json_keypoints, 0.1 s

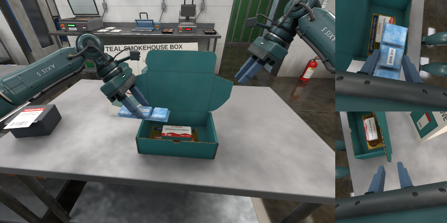R 599 -192 214, -1 48 -88, 100 1 -1, 28. L 497 121 146, -5 -57 -82, -100 8 1, 51. Base. Head 5 36. Camera 117 7 411, 81 7 -58, 8 -100 0
{"right": {"points": [600.0, -248.7, 319.4, 574.5, -191.9, 214.0, 622.7, -191.3, 213.7]}, "left": {"points": [503.1, 188.7, 244.7, 461.3, 123.4, 146.4, 532.2, 117.7, 145.8]}, "base": [0.0, 0.0, 0.000], "head": [0.084, 0.620]}

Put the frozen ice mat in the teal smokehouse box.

{"right": {"points": [599.8, -248.9, 319.3, 574.4, -192.0, 213.9, 622.5, -191.4, 213.6]}, "left": {"points": [510.9, 129.6, 226.8, 477.6, 62.5, 128.1, 539.2, 60.2, 128.1]}, "base": [-0.1, 0.1, 0.000]}
